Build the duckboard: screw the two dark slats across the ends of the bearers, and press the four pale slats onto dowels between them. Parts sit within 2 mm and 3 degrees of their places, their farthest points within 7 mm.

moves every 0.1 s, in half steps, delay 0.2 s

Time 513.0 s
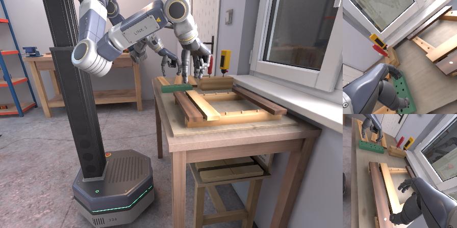C522 R523528410500600500559500580068t515505625i523588626m506588625r490541566l478539560e443510399 L503540508502600499402502482060t515491625i524416625m506416625r490460567l479461560e444523568

L477500584e363534447
L478498582e358522397
L479498583e379502378
L476500587503498501500e413486394
L473504595
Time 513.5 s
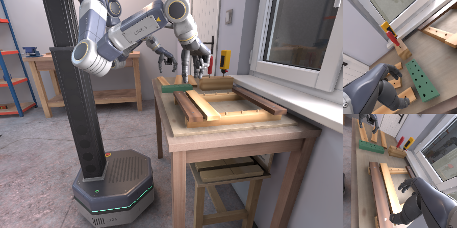C522 R523528410500600500559500581068t515505625i523588626m506588625r490541566l478539560e443510399 L498540532502600499402501480060t515491625i524416625m506416625r490460567l479461560e408529551

L473508601
L473522596
L475540585501498502500
L481560561
L489572539
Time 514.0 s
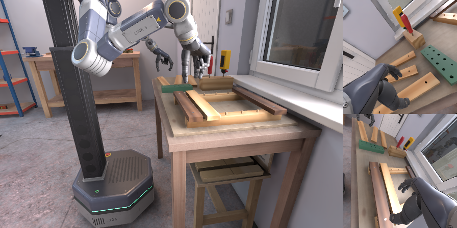C522 R523528410500600500559500581068t515505625i523588626m506588625r490541566l478539560e443510399 L491545558500600500402500479060t515491625i524416625m506416625r490460567l479461560e397525534

L494564517
L496544506
L498520501
L498506501
L498500501
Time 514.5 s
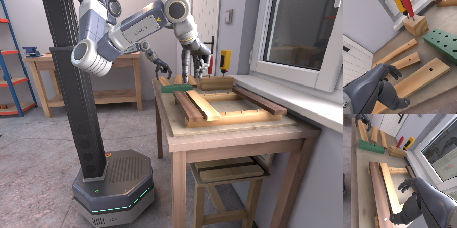C522 R523528410500600500559500580068t515505625i523588626m506588625r490541566l478539560e443510399 L490559563500600500402500479060t515491625i524416625m506416625r490460567l479461560e395522529

hold
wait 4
R500496504 L499500503500498500500t500498500i500501500m500501500
R505488519508504503500 L503510501t500493500i500505500m500505500
R514480535516506509500 L506520500t500494500
R522472550523508515500 L506524500t500495500i500505500m500505500e504500494
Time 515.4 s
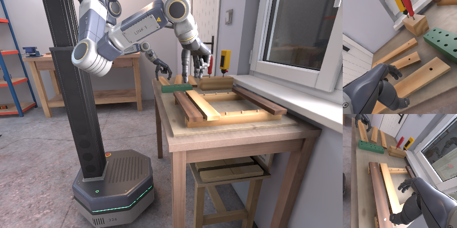C522 R524527412499600503560498580068t515505625i523588626m506588625r490541566l478539560e444509399 L490560563500600500402500478057t515489625i524417625m506417625r490460567l479461560e395522529

R526464561528512517500 L501522502t500496500i500505500m500505500
R526462565530512516500 L498518501t500496500i500505500m500505500
R526464567530512516500 L498510501t500501500i500505500m500505500
R526464567530512516500 Lt500497500i500501500m500501500r500500499
R526464565530512516500 L496502501t501489498i499504499m500504498r500500498l500500498
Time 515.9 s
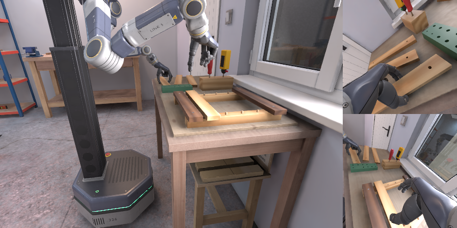C522 R531518429486594529569488571068t515505625i523588626m506588625r490541566l478539560e455507400 L491565563500600500402500478046t515485625i524424626m506424626r490460567l479461560e395522528

R526464565530512516500e528496511 Lt501481497i499506499m500506498r500500497l501500497
R526464565530512516500 L498498501t501480496i499508498m500508497r500500497
R526466565530512516500 L498484501i499510499m500510498r500500497l501499497
R525466568530512516500 L499466503497500499500r500500497
R523468568530512516500 L500440504488500496500r500500497l501500498
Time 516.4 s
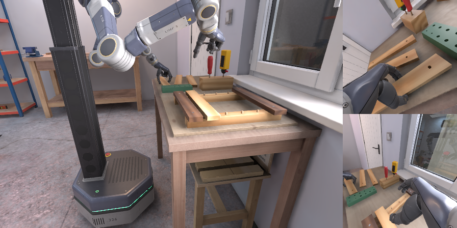C522 R540506450476577560580481557068t515505625i523588626m506588625r490541566l478539560e463507405 L491563562500600500402500478043t515482624i524425625m507424625r490460562l479460556e395522528

R521470569530512516500 L501418504478502494500i499510498r500500497l500500498
R517472571529512514500 L501408502469504493500
R514476574530512516500 L504408500464502491500m499510497r500499497l500500498
R510478575530512516500e499518530 L510410498464502491500
R508480576528512517500e495520530 L515412494462504491500t502481496l500499498
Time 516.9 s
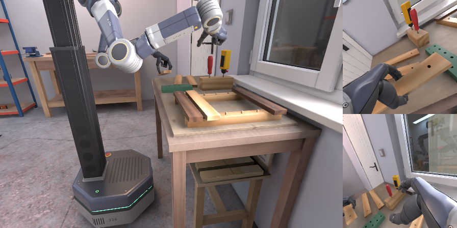C522 R545499468474554580588479543068t515505625i523588626m506588625r490541566l478539560e467511413 L492543562505597478402501479043t515483624i523425625m507425625r490460559l479460554e403527536

R503484578530512516500e491526536 L520414490462504491500
R501488579530514516500 L525418486465502492500r500499499
R497490579530514516500 L531420481464502491500
R493492580530512516500 L534424476462502491500
R490496579530512516500 L538428472462504491500r499499499l500499499
